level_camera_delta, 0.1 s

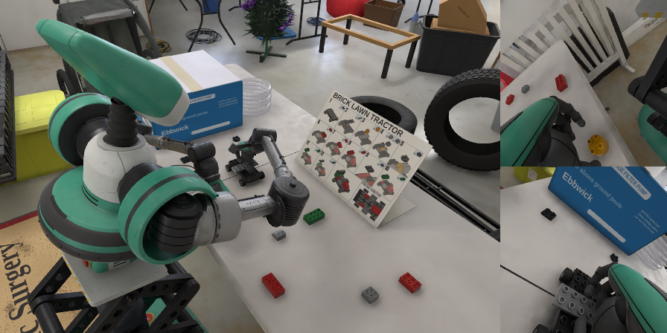R -10 857 1089, 0 100 2, -48 -2 88, 20, tips 16 21 107, 18 67 108, 6 45 63, -10 43 56, -22 42 51. L -88 837 788, 0 100 0, -53 0 85, 35, tips 15 -12 125, 15 -81 125, 6 -43 75, -10 -40 66, -21 -39 60. Base. Camera 1629, 1 62 79, 100 -1 0

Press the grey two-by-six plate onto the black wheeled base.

R500496501500500500506t499496500i500505500m500500501r500500500l500500500 L500500500500500500501t500500500i500500500m500500500r500500499l500500500 B500500500
